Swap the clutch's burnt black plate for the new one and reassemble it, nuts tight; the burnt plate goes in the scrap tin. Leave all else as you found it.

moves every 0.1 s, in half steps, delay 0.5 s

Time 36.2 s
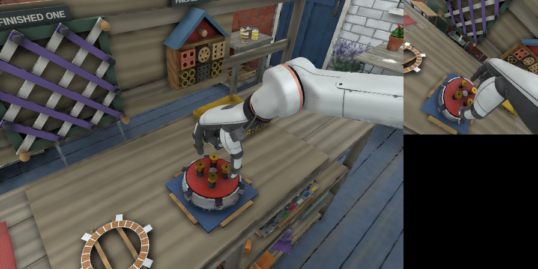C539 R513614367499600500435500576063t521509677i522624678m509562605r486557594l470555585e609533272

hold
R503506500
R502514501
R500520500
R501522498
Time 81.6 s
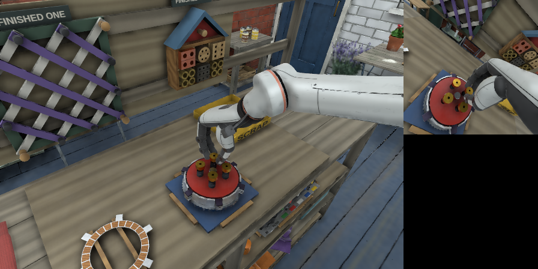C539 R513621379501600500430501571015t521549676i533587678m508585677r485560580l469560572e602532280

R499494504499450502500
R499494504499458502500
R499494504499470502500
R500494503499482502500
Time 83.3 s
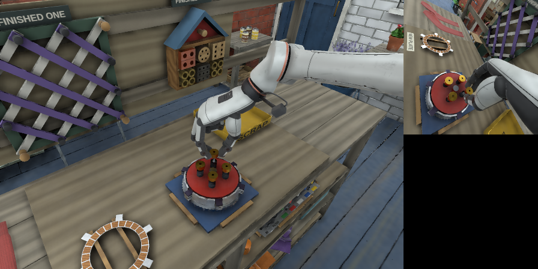C539 R514616380500600500400500509015t521549676i533586678m508585677r485560580l469559572e595534293

R577512554501540498500
R574520551501542498500
R571530549501540498500
R559546539501538498500
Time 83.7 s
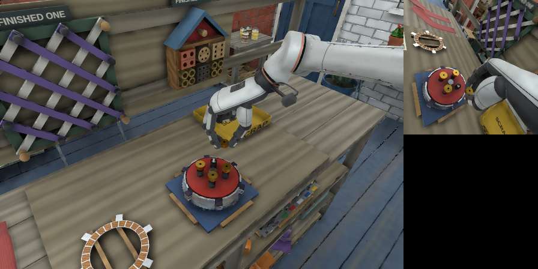C539 R523614387500600500402500522015t521549676i533586678m508585677r485560580l469559572e597534291

R545558530501536498500
R532562521503530497500
R523560516503524497500
R515556510501518498500t501518494m500493497r500501499
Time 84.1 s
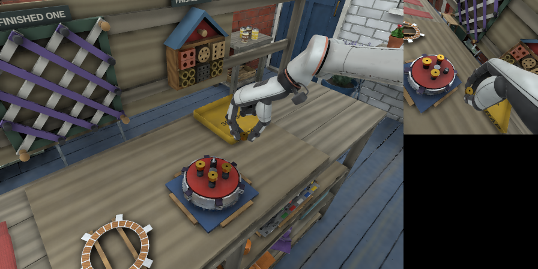C539 R539617398499600499413500549015t521549676i533586678m508585677r485560580l469559572e600533290

R509550505501512498500
R504540501
R503530500503502500500
R501520498
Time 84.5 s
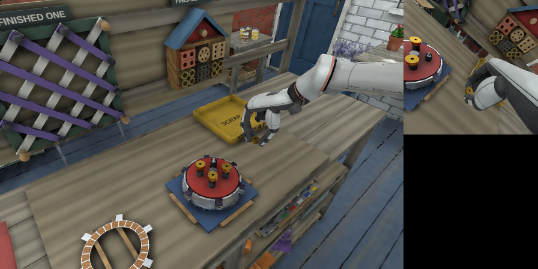C539 R550628405499600499429500570015t521549676i533586678m508585677r485560580l469559572e600533291

R500516497
hold
R500502500
hold
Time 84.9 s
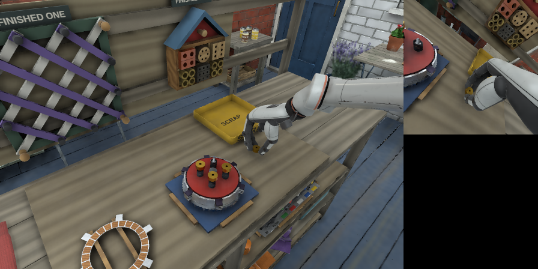C539 R552640407500600499436501577015t519549676i533586678m509585677r486561579l469559572e599534294

hold
hold
hold
Rt504518494i498489496
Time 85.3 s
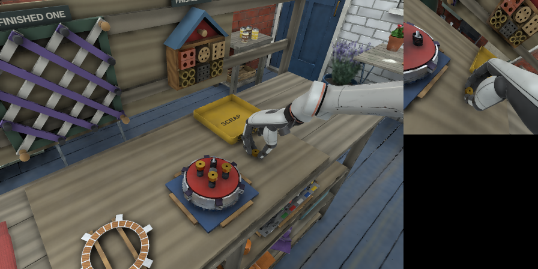C539 R552643407500600500436500577015t519549676i533586678m509585677r486561579l469559572e599534295

R501500498
hold
R501502498
R501502498
R501502498
R501502498
hold
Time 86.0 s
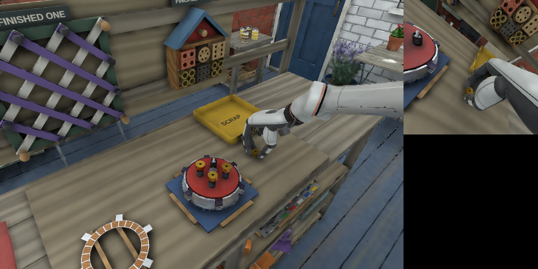C539 R552643407500600500436500577015t520549676i533586678m509585677r486561579l469559572e599534295

R501498498
hold
hold
hold
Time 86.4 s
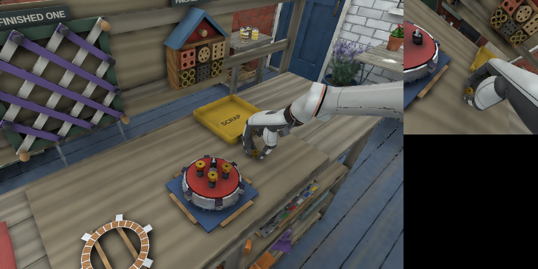C539 R552644407500600500436500577015t520549676i533586678m509585677r486561579l469559572e599534295

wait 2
Rt502514496i499492498m500494498
Rt501505499i500497499m500498499
Rt500499500i500501500m500501500
Rt500499500i499501500m500501500
Rt500498500i499502500m500502500
Rt500498500i500502500m500502500
Rt500497500i500503500m500504500
Ri500503500
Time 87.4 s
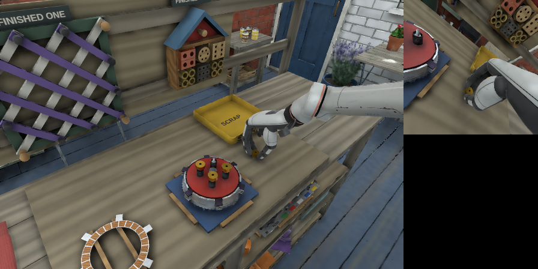C539 R552644407500600500436500577017t520548676i534587678m509586677r486561579l469559572e599534295

Ri500502500m500501500
hold
hold
Rr501500500l499500500
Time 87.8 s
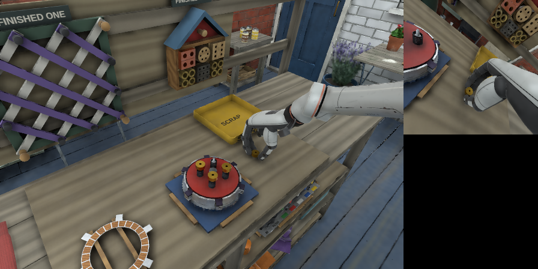C539 R552644407500600500436500577023t520545676i534590678m509589678r486561579l469559572e599534295

R498498499
R498496499
R501494498t501499500i500499500m500501500r500499502l501498503
R501484498t501498500i500499500r500495505l501499504
R500472497500502500500i500501500m500502500r499497508l502498507
R497458495500508500500i500501500l501499504
R491448492500514500500r500500504l502497505
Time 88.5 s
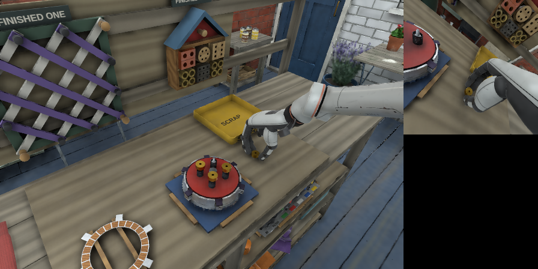C539 R552644407500600500436500577026t520544676i534592678m509590677r487561579l468559572e599534295

R482450485498522499500t501499500r500500503l501498504
R474456478498528499500r500500503
R471462476501532498500r500500503l500500503
R471466476501534498500r500500503
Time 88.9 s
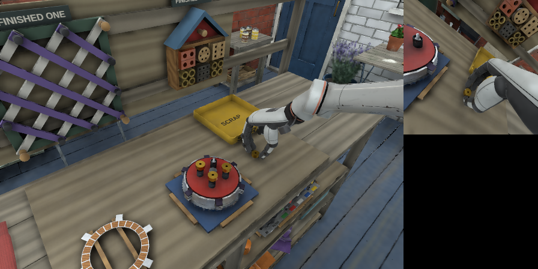C539 R552641407500600500437500577027t520542676i534591678m509591677r486557585l469558577e599534293

R469470474500532500500r500500503
R468470476500534500500
R465468473498538499500
R460466470498542499500
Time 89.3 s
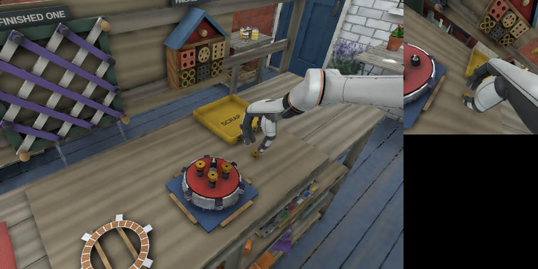C539 R548631404500600499450500586029t521541676i534592678m509592678r486557590l470555582e601533286

R456464466501546498500
R451462462501550498500
R445468457498554499500
R442480454497556500500
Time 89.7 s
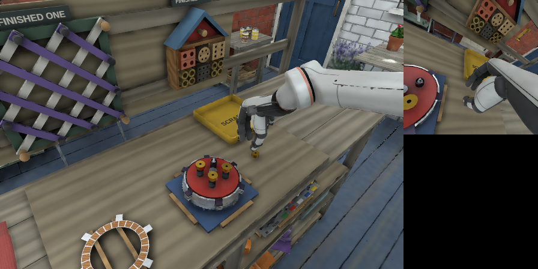C539 R540623398499600500477500597029t521541676i534592678m509592678r486557594l470555584e602532280

R437490453497556500500
R437500450496554499500
R437506450496552499500
R440510453496548499500
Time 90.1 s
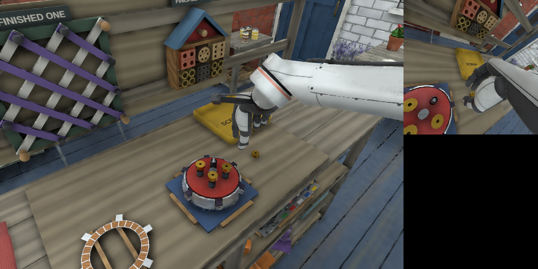C539 R530615390499600501513499599029t521541676i534592678m509592678r486557594l470555584e599533282

R446512455496540499500
R452516460496530499500
R463520469496520499500
R480526481496510499500
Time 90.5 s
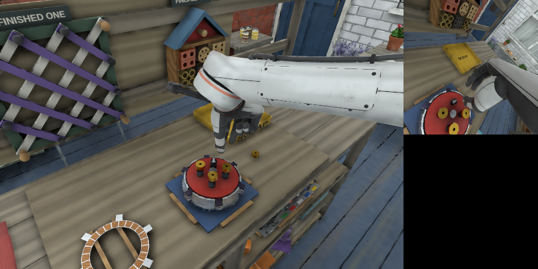C539 R518612382499600502548499588029t521541676i534592678m509592678r486557594l470555584e590534288

R492528491496504502500
R498524496
R501514498
hold
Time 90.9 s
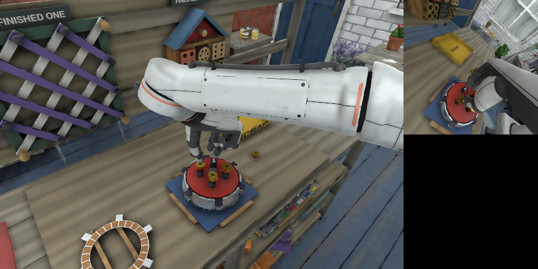C539 R505615372500600502574499567029t521541676i534592678m509592678r486557594l470555584e573539295

hold
hold
hold
hold
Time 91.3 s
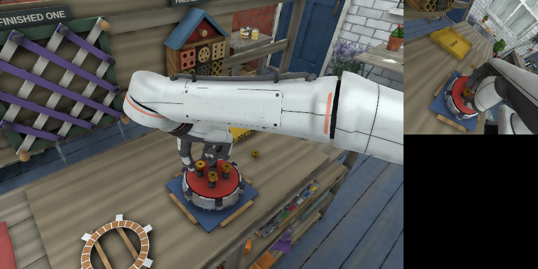C539 R503620370500600500576500565029t521541676i534592678m509592678r486557594l470555584e571540296

R504498498
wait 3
R503500500t500503500i500496500m500496500
R503502500
Rt500503501i500496500m500496500
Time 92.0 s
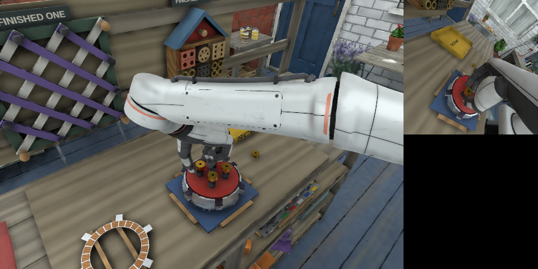C539 R503621370500600500576500565029t521541676i534592678m509592678r486557594l470555584e571540295

R503498500500498500500t500502501i500501500m500496500
R503498500500484500500t500503500i500501500m500496500
R504498498500468500500t500505500m500496500
R504498498500452500500t500505500m500496500
R503498500500440500500t499500500i500499500m501500500
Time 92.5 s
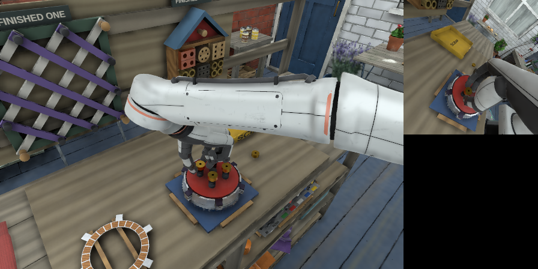C539 R503621370500600500576500565024t521544676i534589678m509588678r486557594l470555584e571540295

R504498501502436501500t500507497i499495498m500497498r500501498l500501499
R504498501500434503500t501516495i499491498m500494497r500500496l501501496
R504496501500434503500t502522493i498490497m499491496r500500496
R504496501502434501500r500500496l501501496
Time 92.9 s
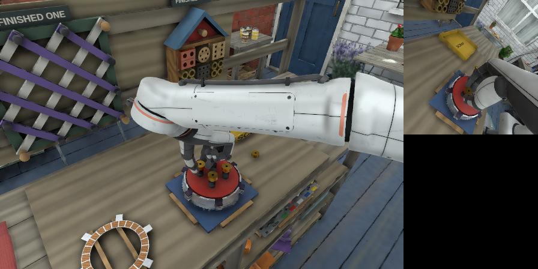C539 R503621370500600499560500580019t522547677i534590678m508584678r486557594l470555584e577538292

R504496501500434503500i498490497m500491496r500500496l501501497
R504496501500434503500i499489497r500500496l500501497
R504496501500440503500t501520493r500501496l500501497
R503496500500444503500r499501496l500501497
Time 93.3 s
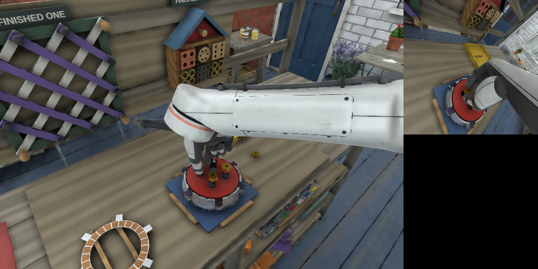C539 R503621370501600499514501599016t522549676i534588678m509583677r486557590l470556581e590534286

R502498501500448503500
R502498501500452503500r499501496l500501497
R502498501499456502500
R502496501497458503500
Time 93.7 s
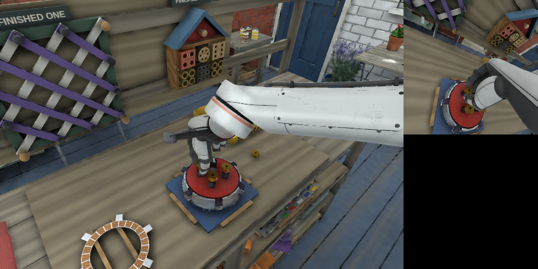C539 R504621370501600500466501594015t522549676i534588678m509583677r486557585l470557577e600532281

R502498501497456503500r500502499l500501499
R502498501499456502500
R502498501499454502500
R503498500500452503500r500502499
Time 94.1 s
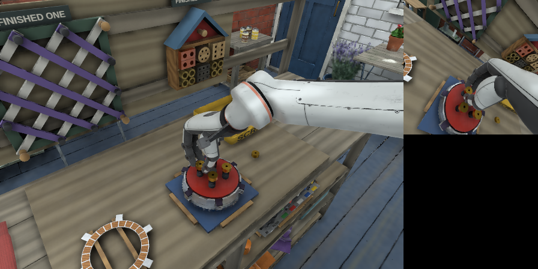C539 R504621371501600500434501575015t522550676i534588678m509583677r486558581l469559573e601532280

R500498500500452503500
R500496500499454502500
R502496501497460500500
R502496501499472502500
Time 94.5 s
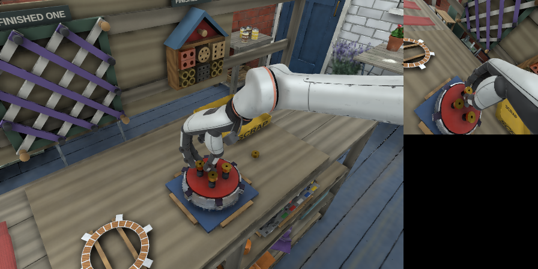C539 R504621371501600500413501549015t522549676i534588678m509583677r486560580l469560573e599533283

R501496498500482500500
hold
hold
R503490500t501513496i498493498m500494498
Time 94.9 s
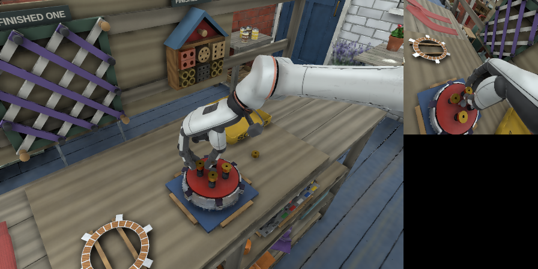C539 R504621371500600500401500516015t522549676i534588678m509583677r486561579l469560572e595533289

R504482501
R507472504500502500500
R515470507500504500500
R529474519500510500500
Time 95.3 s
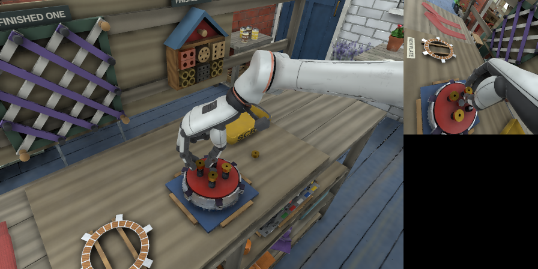C539 R504620371500600500400500508015t522549676i534588678m509583677r486561579l469560572e594534291

R547484531500518500500
R559494541500526500500
R570502548500532500500
R576508553500536500500t501516495i498491497m499492497
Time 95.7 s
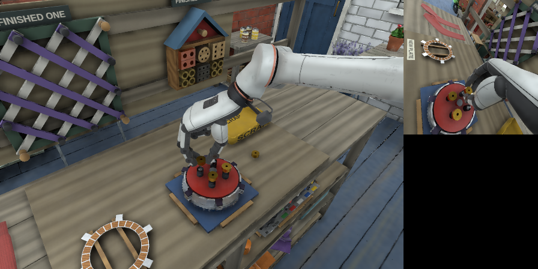C539 R505615372500600500400500510016t522549676i534589678m509583677r486561579l469560572e595533290

R577512554500540500500t501518495i498490497
R576520553501542498500t501520493i498489496m499491496
R571532549501540498500
R558548540503536497500
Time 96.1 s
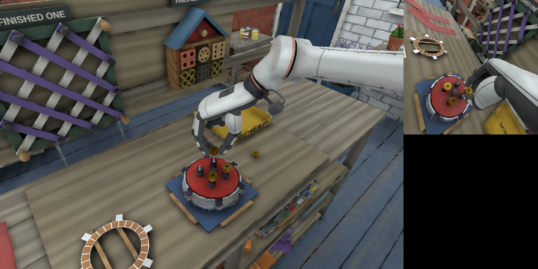C539 R517614381500600500404500528016t522549676i534589678m509583677r486561579l469560572e598533287

R545560530503534497500i498489497m500491496
R533564522503532497500
R526562516501526498500
R516556508501518498500
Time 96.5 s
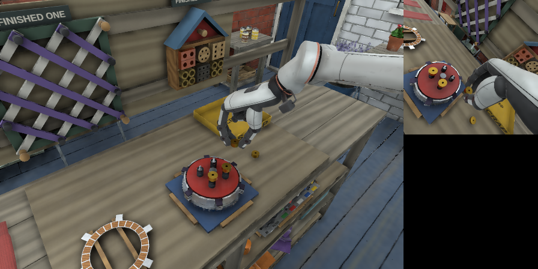C539 R533618392498600499417499556015t522550676i534588678m508583677r486561579l469560572e601533285

R511550506503512497500
R506540502
R503532500503502500500
R501522498t501516495i498490497m500492497
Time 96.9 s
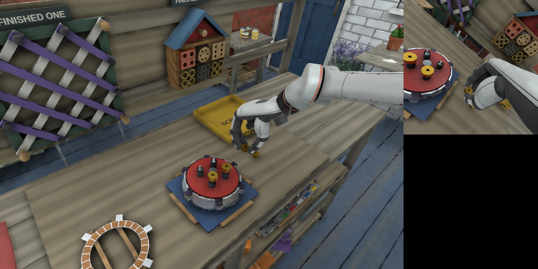C539 R541632398499600499432500573015t522550676i534588678m508583677r486561579l469560572e600533286

R501516498t500512497i499492498m500494498
R500506500500500500500
R500502500t500513496
hold
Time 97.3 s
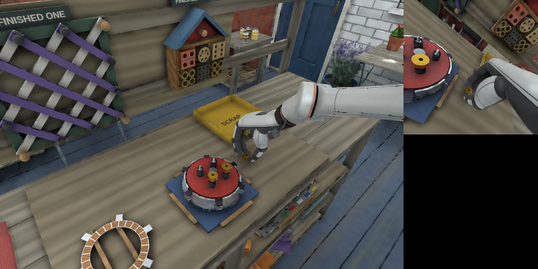C539 R543641399500600500437500577015t522550676i534588678m508583677r486561579l469560572e599533289

hold
R501498498
hold
hold
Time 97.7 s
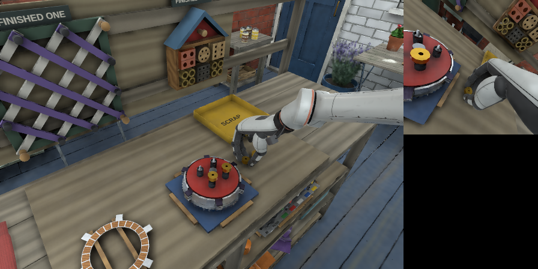C539 R543643399500600500437500577015t522549676i534588678m509583678r486561579l469560572e599533290

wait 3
R498500499
hold
R501498498
hold
hold
R500502500
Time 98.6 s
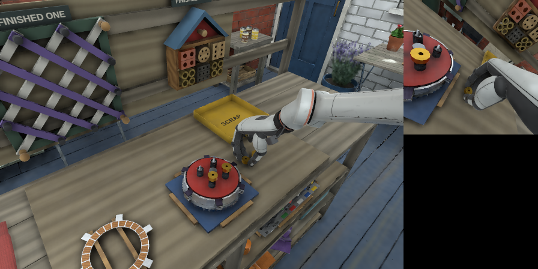C539 R543643399500600500437500577015t521549676i534588678m509583678r486561579l469560572e599533290

hold
R501502498
R501502498
hold
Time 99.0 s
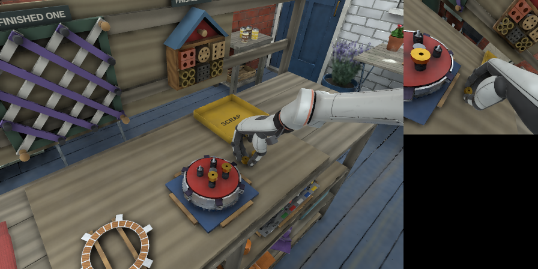C539 R543643399500600500437500577015t521549676i534588678m509583678r486561579l469560572e599533290

R501498498t502515495i498492497m500493497
Rt502516495i498491497
hold
hold
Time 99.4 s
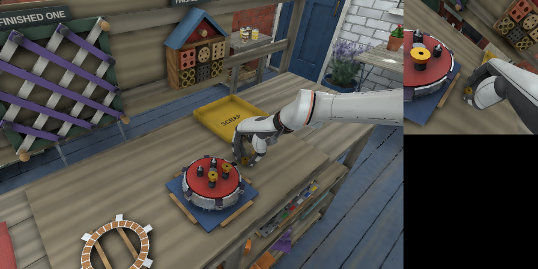C539 R542644399500600500437500577015t521549676i534588678m509583678r486561579l469560572e599533290

hold
hold
Rt501513496i498492498m500494497
Rt500505499i499497499m500497499
Rt500499500i500501500m500501500
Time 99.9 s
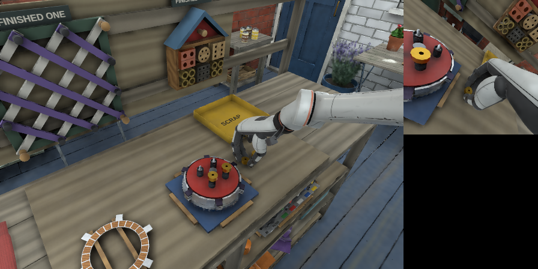C539 R543644399500600500437500577015t522549676i534588678m509583678r486561579l469560572e599533290

Rt500499500
Rt500499500i500502500m500502500
Rt500498500i500502500m500502500
Rt500496500i500504500m500505500r500500501l500500501
Rt500494500i500504500m500507500r500500504l500500504
Rt500496500i500502500r500497508l501497507
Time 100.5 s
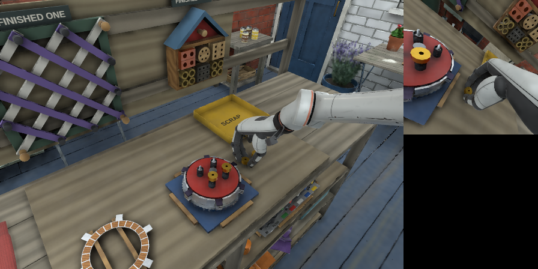C539 R542644399500600500437500577017t522548677i534589678m509583678r486561579l469560572e599533290

Ri500498500r500498505l501496508
Rt499500500r500497508l501497506
Rr500498506l500500502
Rr500498505l501500503
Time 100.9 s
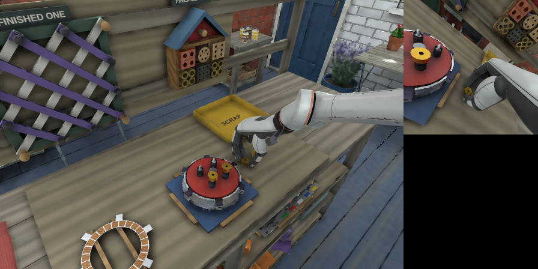C539 R542644399500600500437500577023t522545677i534592678m509586678r486561580l469560572e599533290

R501496498r500500503
R501494498
R500486500
R500478500500502500500
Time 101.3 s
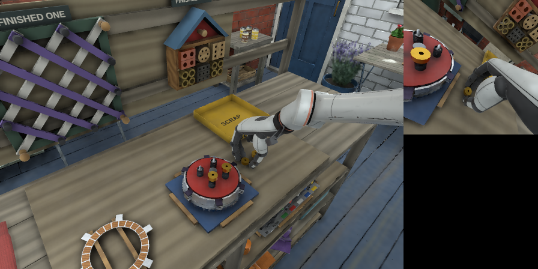C539 R543644399500600500437500577030t521541677i534592678m509592678r486558589l469556582e599533290

R500462497500510500500
R498450493500518500500
R495450488500524500500
R492460485498530499500
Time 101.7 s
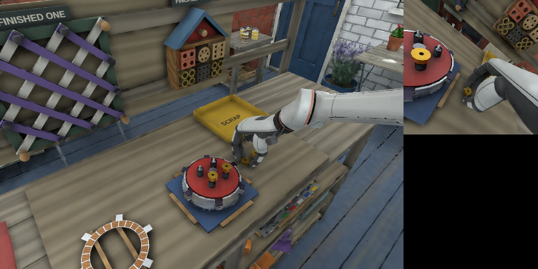C539 R543643399500600500437500577029t521541677i534592678m509592678r486557594l470556584e599533289

R490466484500534497500
R488466483500536497500
R487468479501538498500
R487468479501540498500
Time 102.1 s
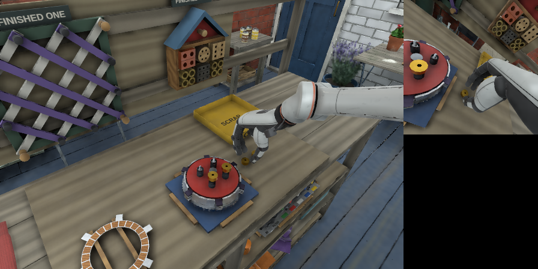C539 R542634398499600500444499583029t521541677i534592678m509592678r486557594l470556584e601533283

R482464475498546499500
R477458471498554499500
R475458464500558497500
R472460461500558497500
